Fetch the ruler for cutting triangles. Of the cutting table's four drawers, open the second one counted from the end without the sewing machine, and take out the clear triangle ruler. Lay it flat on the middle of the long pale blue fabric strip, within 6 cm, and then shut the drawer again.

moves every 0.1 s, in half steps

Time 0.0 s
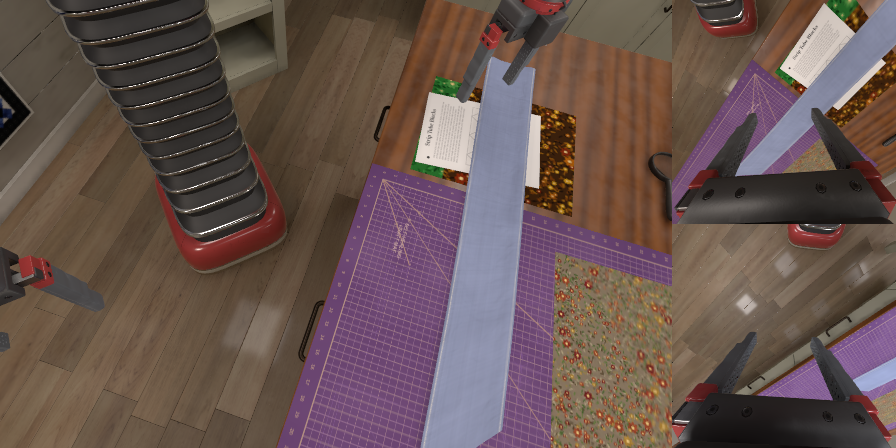C565 R435603268500600500589500545080e405541307 L567603357500600500589500545080e537541397

R497498503 L496498501
R499502503 L498500501
R499510503e506510498 L498510501e500510494
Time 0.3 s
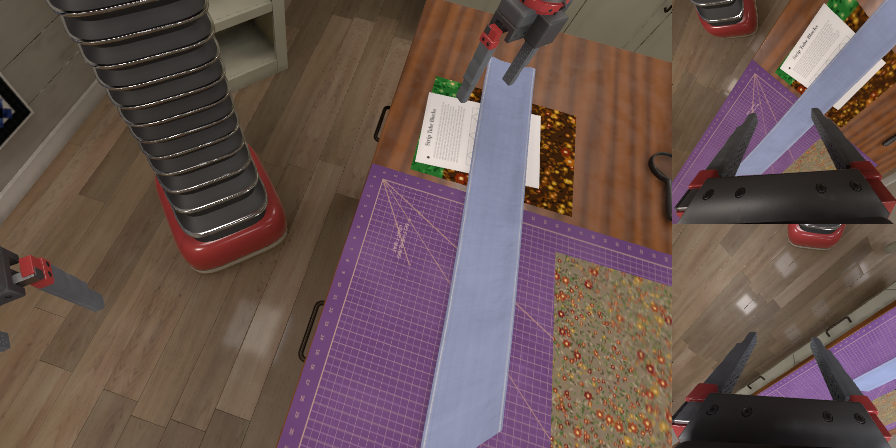C565 R435604268500600500589500545080e405542307 L567604357500600500589500545080e537542396

R498524501e504524499 L499524503e501524496
R498540501e504538499 L499538503e501538496
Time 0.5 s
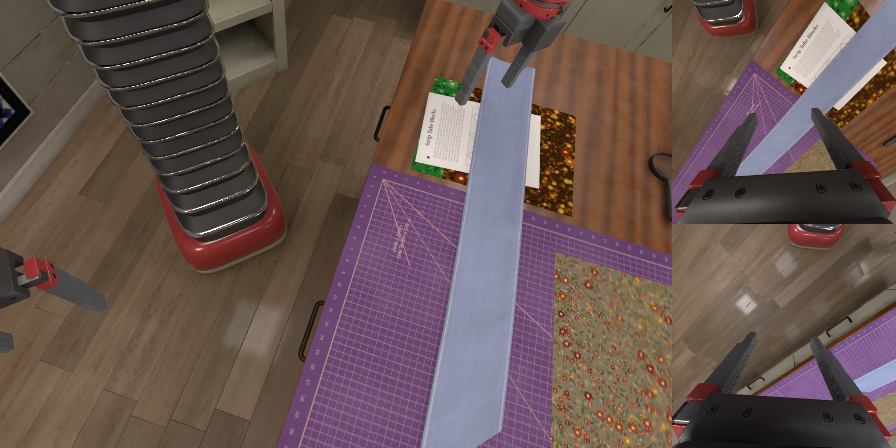C565 R435605268500600500589500545080e405544307 L567606357500600500589500545080e538543396

R498552501e504548499 L499550503e501550496
R497560503e502556499 L496558501e501556496
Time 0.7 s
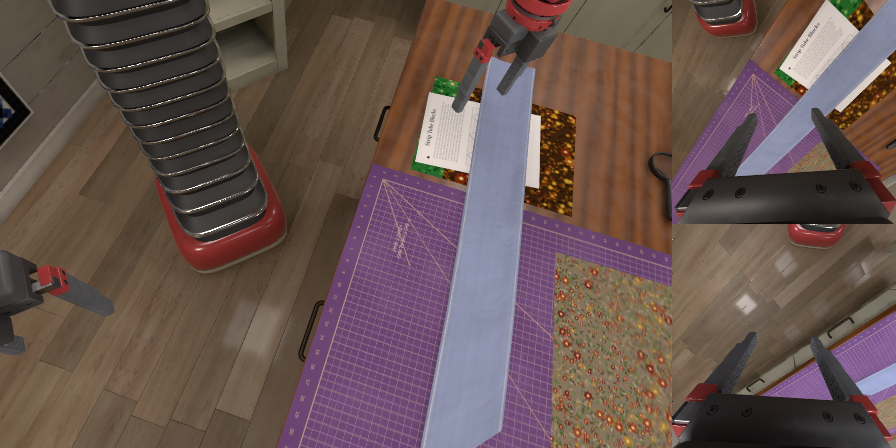C565 R435609268500600500589500545080e405548306 L567609358500600500589500545080e538548397

R497552503e502552499 L496552501e499552496
R497546503e504548499 L496546501e500546494
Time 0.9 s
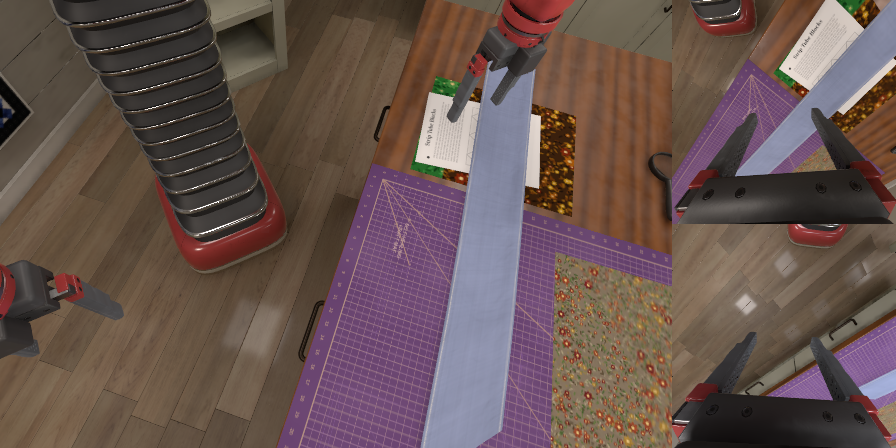C565 R435616268500600500589500545080e405553307 L567616357500600500589500545080e537553397

R497548503e504548499 L496548501e500548494
R497550503e504550499 L496550501e500550494
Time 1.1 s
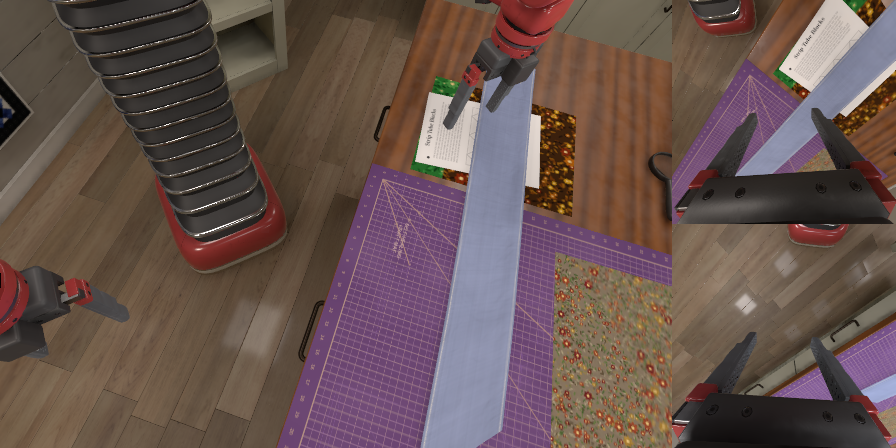C565 R435619268500600500589500545080e405558307 L567619357500600500589500545080e537558397

R498550501e504550499 L498550501e501550496
R498544501e504544499 L499544503e501546496
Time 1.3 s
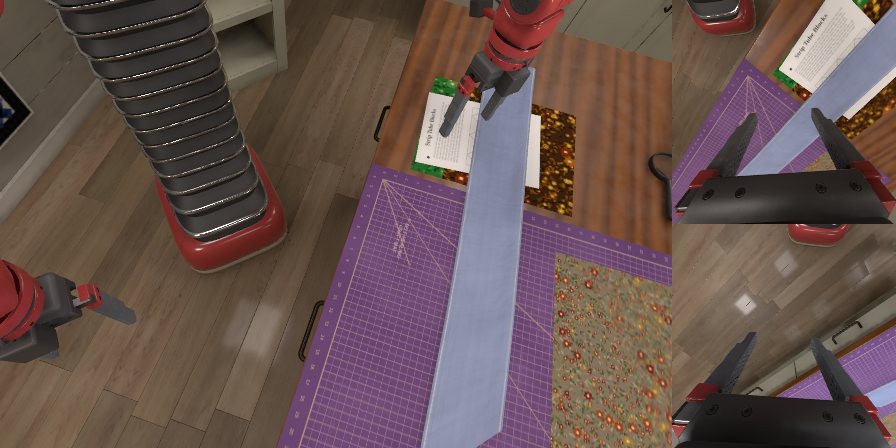C565 R435625268500600500589500545080e405563307 L567625357500600500589500545080e537562397

R499546503e504546499 L497544503e501546496
R497540503e504542499 L497540503e501542496
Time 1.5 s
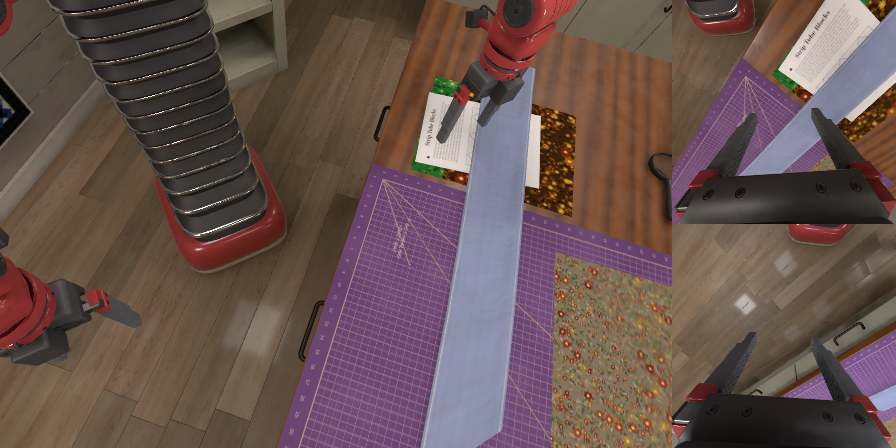C565 R435629268500600500589500545080e405567307 L567629357500600500589500545080e538567397

R497540503e504540499 L496538501e500540494
R496540501e504540499 L498540501e500540494
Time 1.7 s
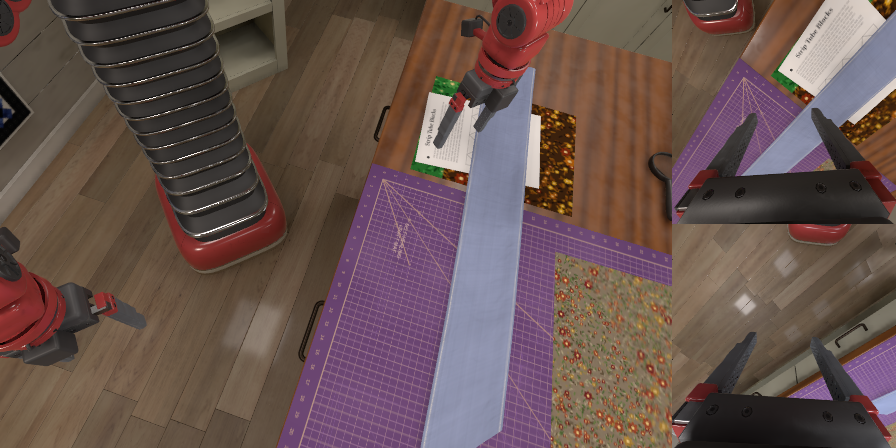C565 R435633268500600500589500545080e405571307 L567633358500600500589500545080e538571397

R498548501e504546499 L498546501e500548494
R498548501e504548499 L498546501e501548496
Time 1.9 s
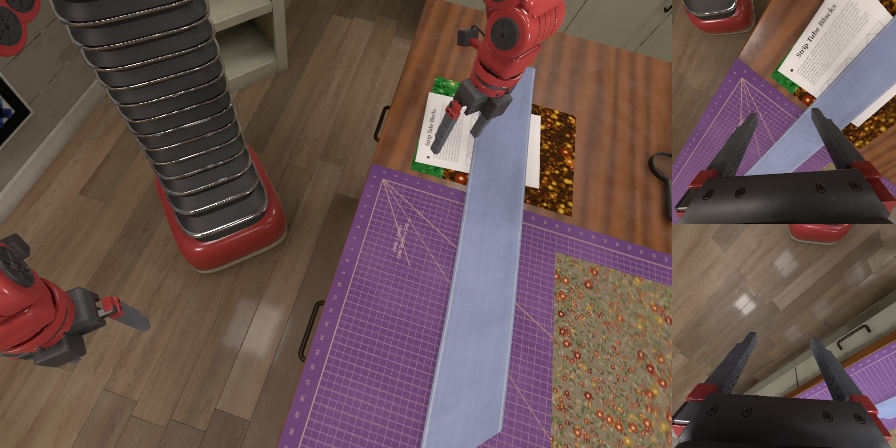C565 R435637268500600500589500545080e405575306 L567637357500600500589500545080e538575396

R499540503e504542499 L498540501e499542496
R497526503e504530499 L499526503e500530494
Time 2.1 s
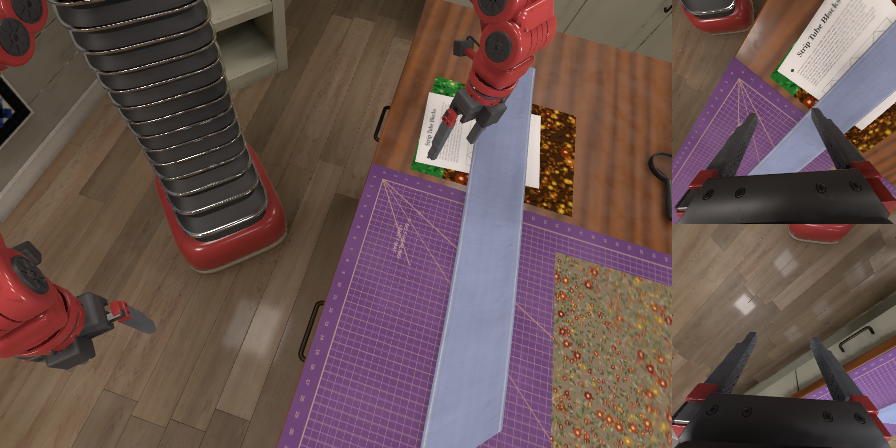C565 R435642268500600500589500545080e405579306 L567642357500600500589500545080e537579396

L497512503
hold
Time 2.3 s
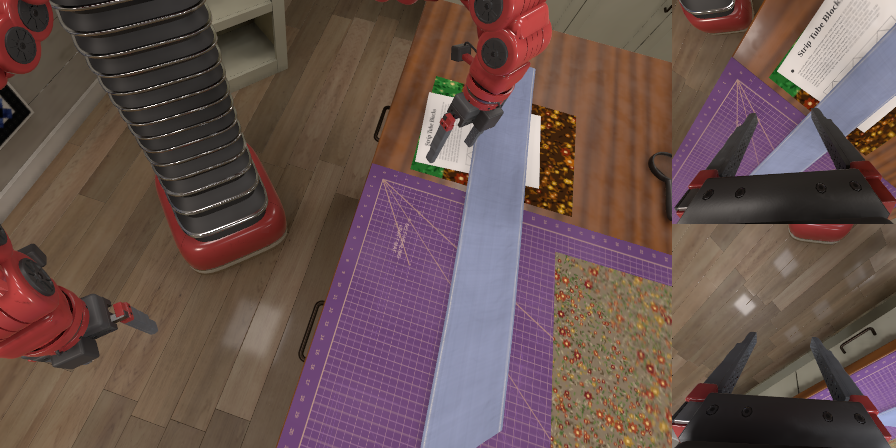C565 R435643268500600500589500545080e405582307 L567643357500600500589500545080e538581396

hold
L499498503
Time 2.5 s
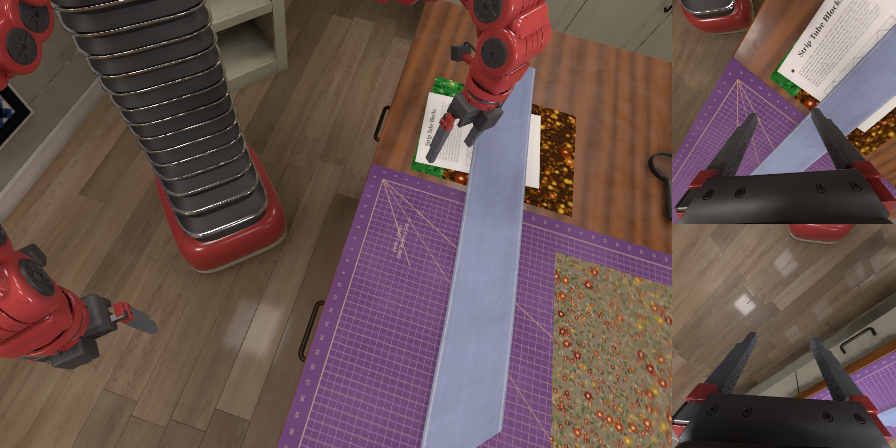C565 R435643268500600500589500545080e405581307 L567643357500600500589500545080e537581396

hold
hold
R519516494499506492500 L499486479491498503500
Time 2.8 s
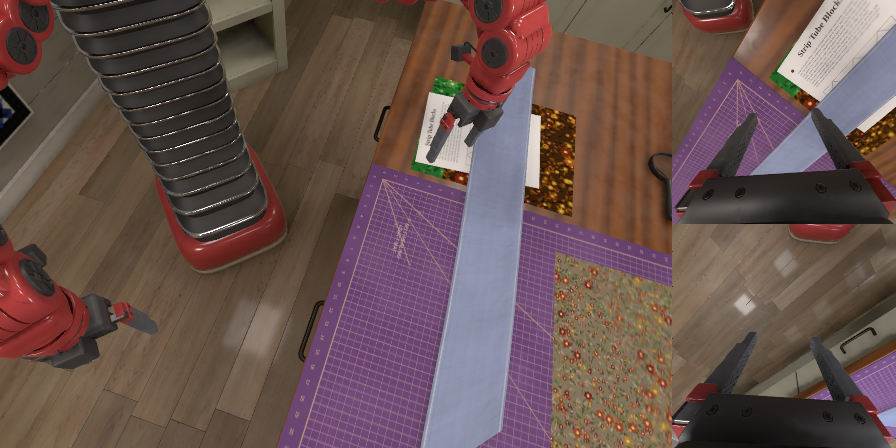C565 R435643268500600500589500545080e405581306 L567643357500600500589500545080e538581396

R540536487500514481500 L500472456479496507500
R563556481501522472500 L500456430470494510500
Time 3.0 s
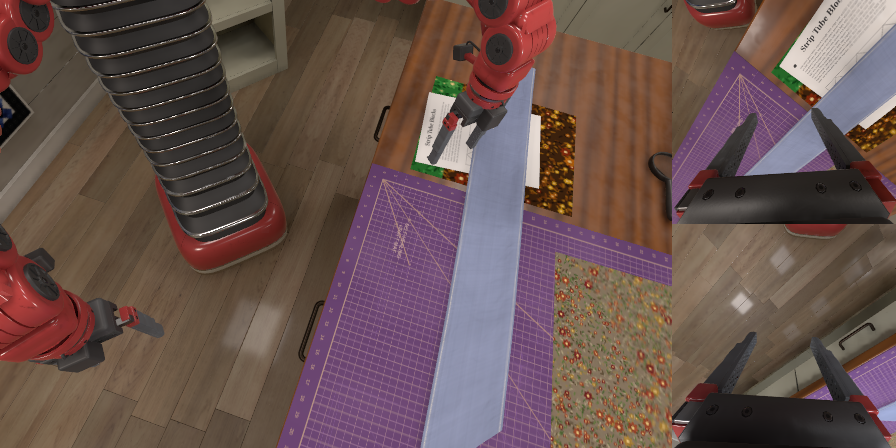C565 R438646267505600500590496542080e405584306 L567641354498600495589504546080e539581396

R576566481504526467500 L500448418464494512500
R590570485508528466500 L497444410460492513500
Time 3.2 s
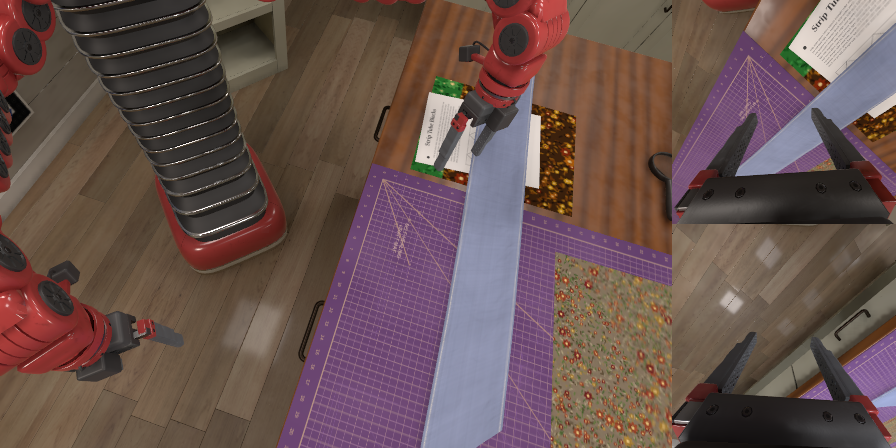C565 R445652265514599500593487535080e406589304 L567637347495599484587512547080e540579395

R597572493511528465500 L495442411458492514500
R601568498511528463500 L496442413456492515500
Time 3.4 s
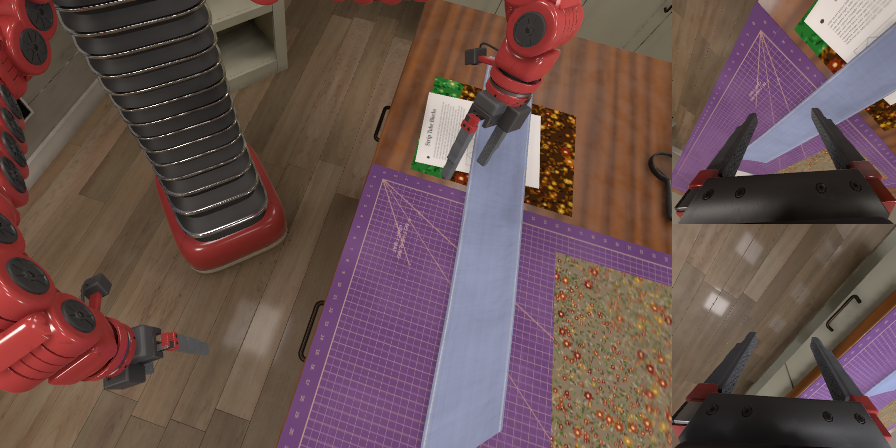C565 R453659264524597503593476526080e408595302 L567632338491595472585522547080e542578394

R601566504508526461460 L495442415456492515500e515508493
R594566515506526462460 L493446416456490515500e514518491
